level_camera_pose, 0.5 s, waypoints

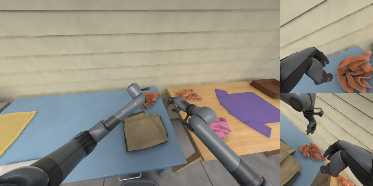R 219 505 405, -18 90 40, -35 -44 83, 30, tips 17 24 124, 26 70 125, 6 70 124, -15 70 121. L -20 523 556, 17 96 24, 33 17 -93, 34, tips 17 -22 123, 26 -72 125, 6 -72 125, -15 -72 121. Base. Head 0 43. Camera 1508, 0 68 73, 100 0 0
R555626351482590540465456583030t500500500i500500500m500500500r500500500 L495631389517596524533517407034t500500500i500500500m500500500r500500500 B500500500 E500500

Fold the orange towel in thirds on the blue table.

R558626354479587545464451579030i500501500m500501500r500499500 L504640401521595525541514410034
